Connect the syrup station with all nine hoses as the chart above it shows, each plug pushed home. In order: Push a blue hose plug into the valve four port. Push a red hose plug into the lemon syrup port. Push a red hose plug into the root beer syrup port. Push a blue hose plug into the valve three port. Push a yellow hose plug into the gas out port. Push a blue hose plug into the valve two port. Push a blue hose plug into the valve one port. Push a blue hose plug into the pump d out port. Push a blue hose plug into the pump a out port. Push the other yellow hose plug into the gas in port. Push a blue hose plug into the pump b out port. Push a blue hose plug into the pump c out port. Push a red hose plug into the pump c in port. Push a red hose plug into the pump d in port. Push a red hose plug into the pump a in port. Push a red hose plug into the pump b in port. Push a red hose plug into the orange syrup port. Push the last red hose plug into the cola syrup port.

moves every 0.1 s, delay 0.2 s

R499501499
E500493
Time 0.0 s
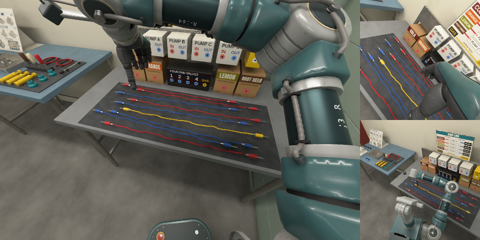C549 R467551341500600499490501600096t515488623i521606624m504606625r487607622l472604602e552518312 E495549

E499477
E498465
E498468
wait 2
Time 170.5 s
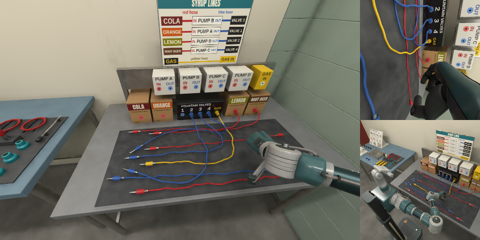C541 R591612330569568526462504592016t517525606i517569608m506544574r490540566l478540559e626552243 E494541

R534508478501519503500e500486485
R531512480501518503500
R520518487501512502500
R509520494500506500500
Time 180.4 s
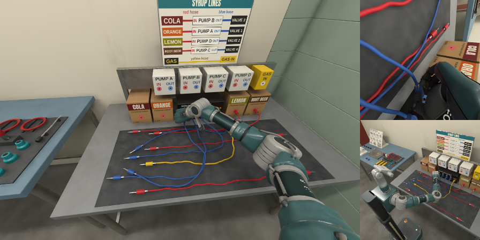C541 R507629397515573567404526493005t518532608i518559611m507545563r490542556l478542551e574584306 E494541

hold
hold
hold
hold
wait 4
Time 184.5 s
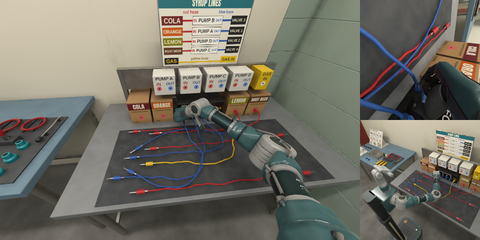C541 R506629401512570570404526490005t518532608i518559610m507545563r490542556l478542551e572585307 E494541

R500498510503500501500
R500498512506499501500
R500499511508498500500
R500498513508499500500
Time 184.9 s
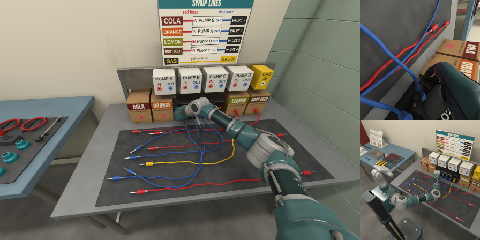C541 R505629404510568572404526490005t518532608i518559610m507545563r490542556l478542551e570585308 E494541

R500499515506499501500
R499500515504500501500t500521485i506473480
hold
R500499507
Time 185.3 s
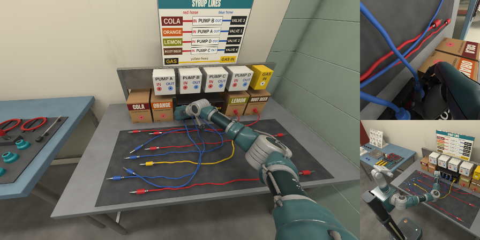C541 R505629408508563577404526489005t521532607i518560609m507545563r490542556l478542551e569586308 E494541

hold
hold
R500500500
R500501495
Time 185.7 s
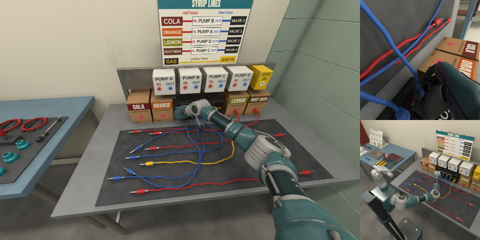C541 R505628408508562578404526490005t521532607i518560609m507545563r490542556l478542551e569586308 E494541

R500501494
hold
hold
R499499498 B500500500
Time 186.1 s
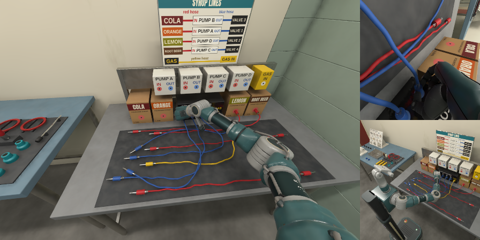C541 R505628406509562578404526490005t520532607i518560610m507545563r490542556l478542551e571586307 E494541

hold
hold
hold
R499500499
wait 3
Rt500521486i506474481
Rt500511495i503486492
Rt500499500i500499500
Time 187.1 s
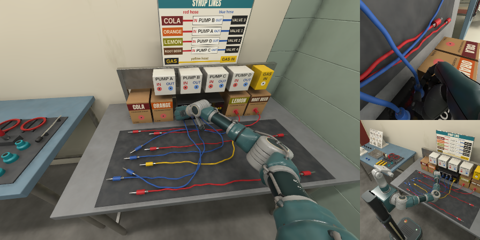C541 R505628407509562578404526490005t520532607i518560610m507545563r490542556l478542551e570586307 E494541

Ri500501500
Rt500498500i499502500
Rt500498500i499503500
Rt500496499i499504499
Rt498491500i498510498m500499505r500498503l500499501
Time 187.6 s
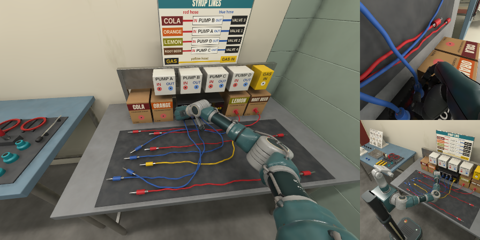C541 R505628407509562578404526490008t520530608i518561610m507545563r490542556l478542551e570586307 E494541

Rt497494499i499507498m500498507r500498506l501498505
Rt498498499m500498508r500498506l501499504
Rt498502499i500500499m500500506r500500503l501499503
R499496493m500501504r500500502l501498503
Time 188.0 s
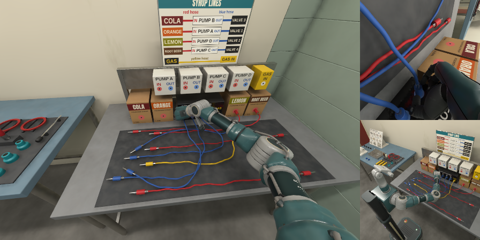C541 R505628407509562578404526490019t518523607i517570608m507543568r490540560l478540554e570586307 E494541

R498490484r500500502l501498503
R499483474
R500478466m500500501r500500502
R503476460r500500502l500501501
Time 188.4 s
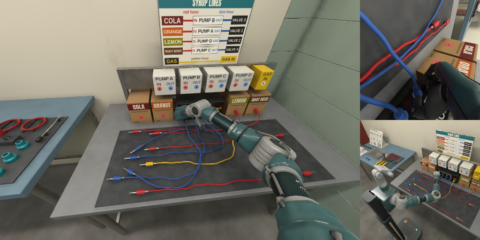C541 R505624401509562578404526490017t517525606i517569608m507544573r490540564l479538558e575586305 E494541

R506476454
R514479454500502500500l500501501
R524482457500506501500
R536487468500510502500
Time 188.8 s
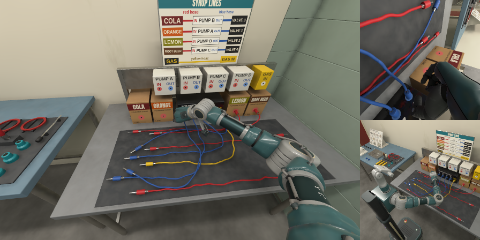C541 R507615385509561579404526491016t517525606i517569608m507544574r490540566l479539559e589584298 E494541

R545493479500514503500
R550498489501517503500
R552501495501518503500
R553501498501518503500
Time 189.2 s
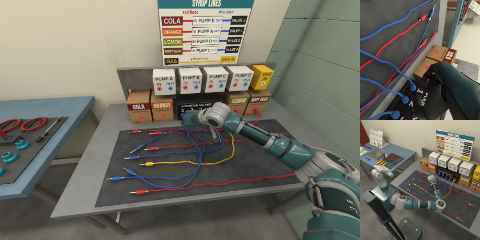C541 R524611374520561577403523507016t517525606i517569608m507544574r490540566l479539559e603582286 E494541

R553501499501518504500
R552501499501518503500
R553501499501519503500
R553501499501519503500e516486479
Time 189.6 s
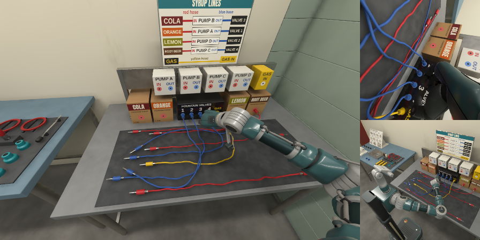C541 R547611373536562570407517532016t517525606i517569608m507544574r490540566l479539559e611579275 E494541

R553500499502518503500
R553499499502518503500
R552500499501518503500
R552501499501518503500
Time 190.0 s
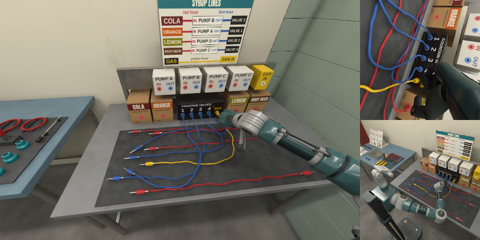C541 R573611373552563558420511559016t517525606i517569608m507544574r490540566l479539559e617574267 E494541

R553501500501518503500
R554501499501518503500
R553501499502518503500
R553502499502518503500
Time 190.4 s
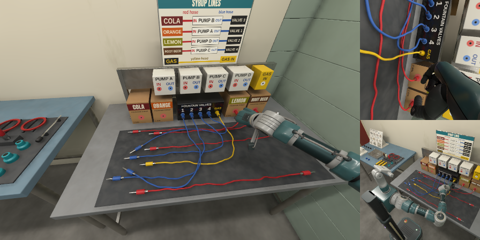C541 R596611372562565544438507578016t517525606i517569608m507544574r490540566l479539559e620570261 E494541

R553503500501519503500
R553504500501519503500
R553505499501518503500
R553506499501517503500
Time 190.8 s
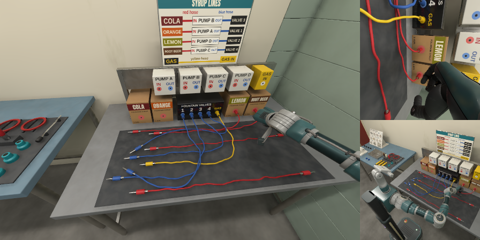C541 R619613372569568527461503592016t517525606i517569608m507544574r490540566l479539559e621569259 E494541

R552508500502517503500
R539514500501513502500
R520519499501507501500
R505516499
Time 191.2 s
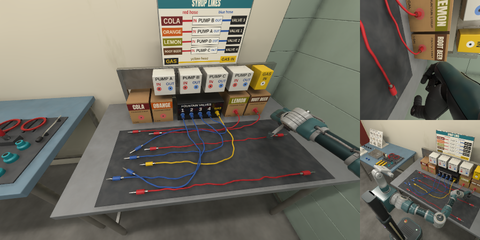C541 R640617371570571511483500599016t517525606i517569608m507544574r490540566l479539559e620571261 E494541

R500508499500501500500
hold
R499500499
hold
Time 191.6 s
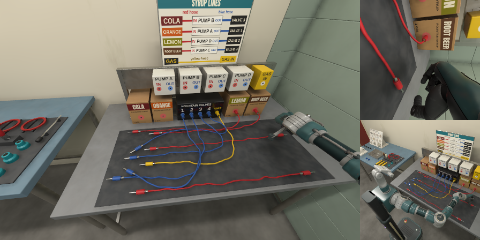C541 R642621371570571510486500599016t517525606i517569608m507544574r490540566l479539559e619573262 E494541

R501511502502500499500
R504528507504501500500
R504540508504501500500e492516509
R502538505503501500500
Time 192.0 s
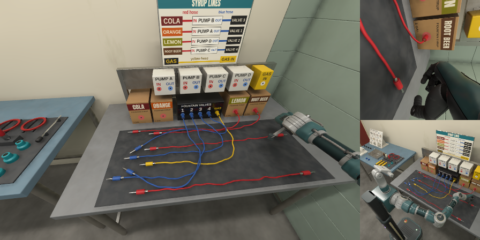C541 R642624372570570511486498599016t517525606i517569608m507544574r490540566l479539559e618576263 E494541

R500525501
R499512499
hold
hold
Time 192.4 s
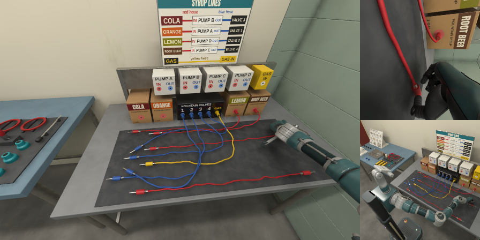C541 R644637374570570512488495599016t517525606i517569608m507544574r490540566l479539559e616580265 E494541

R499500499
hold
hold
R499502499
R499503499
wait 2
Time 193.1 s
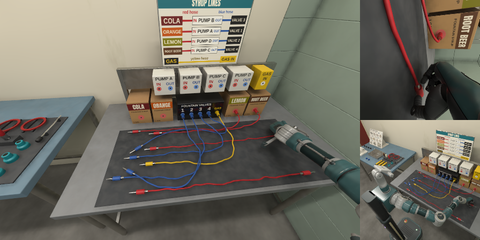C541 R644638374570570512488495599016t517525606i517569608m507544574r490540566l479539559e616581265 E494541

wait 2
Rt501503500i501497500
Rt501505500i501495500
hold
Ri500495500
Ri500495500
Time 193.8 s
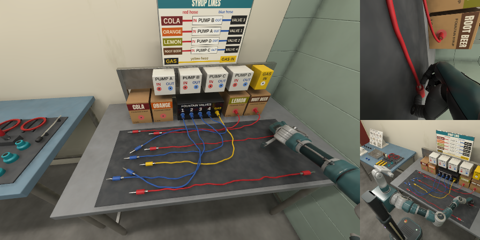C541 R644638374570570512488495599010t518529606i518565608m507544574r490540566l479539559e616581265 E494541

Rt500501500i500495500
Rt500502500i501495500
Rt500499500i500499500
Rt501509496i502491495m500500498r500500499l500500499
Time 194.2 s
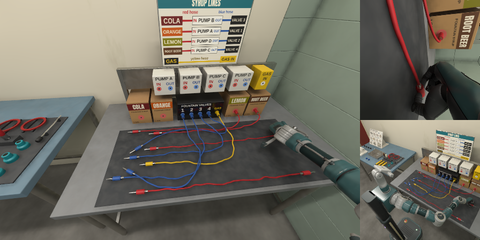C541 R644638374570570512488495599007t518530607i518560608m507544574r490540566l479539559e616581265 E494541

Rt502518490i504484489m500500497r500500497l500500497
R499498499t503523486i505480485m500500497l501500497
R499490499m500500497r500500497
R499482497t502524486i505477485m500500497r500500497l501501498
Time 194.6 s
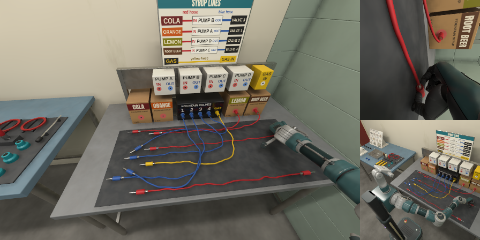C541 R644638374570570512488495599005t518531606i518560608m507544572r490540564l478539557e616581265 E494541

R499477488501502500500m500500497l501501498
R499479477501504500500m500500497r500500497l500500498
R499487463500506500500t500524484i505477483m500500497r500501497l500500498
R498496454500507500500
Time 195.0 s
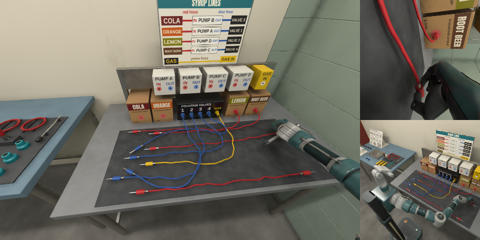C541 R643630370570570511490494599005t520532607i518559609m507544568r490540561l479540554e619575261 E494541

R498501450500508500500m500500497r500501497l500501498
R498505454499507500500
R498515468499505500500
R499523483500503501500m500501498r500501499l500501499
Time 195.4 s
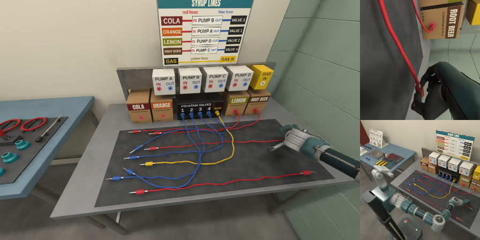C541 R643629353571570505499494600005t519532607i518560609m507544565r490541558l479540552e624563250 E494541

R499523494
R499515498
R499508499r500502499
hold
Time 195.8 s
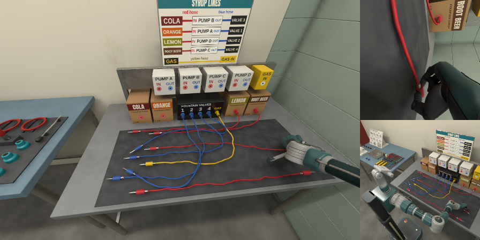C541 R643637346571570502503494600005t519532607i518560609m507545563r490542556l478541551e624564249 E494541

hold
Rt500518490i503483489
Rt500505497i501494497r500499500
Rt500499500i499500500
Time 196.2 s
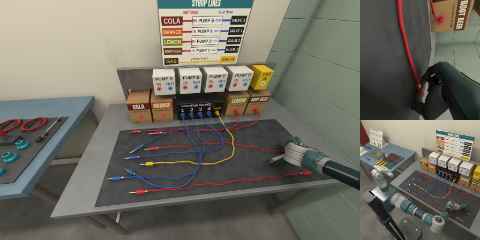C541 R643638346571570502503494600005t519532607i519560609m507545563r490543556l478541551e624564250 E494541

Rt500498500i499501500
Rt501497500i500502500
Rt500497501i500502500
Rt500494500i500507499m500499502r500499502l500499501
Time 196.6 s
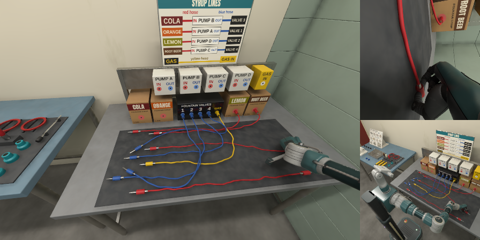C541 R643638346571571502503494600007t519531607i518561609m507545563r490542556l478541551e624565250 E494541

Rt499491500i499508499m500499506r500499504l500499503
Rt498491500i499506499m500500507r500497505
R499500499t498494500m500500506r500499506l501499505
R499498499t499499500m499500506
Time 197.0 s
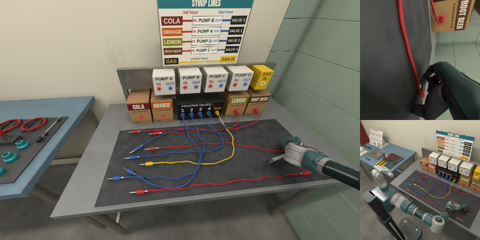C541 R643638346571571502503494600017t518524607i518568608m507544566r490541559l478540553e624565250 E494541

R499490499t500503500r500501503l500500503
R499480500t500504500r500500502l500500502
R499471500m500500501r500500502l500500502
R499466499i500499500
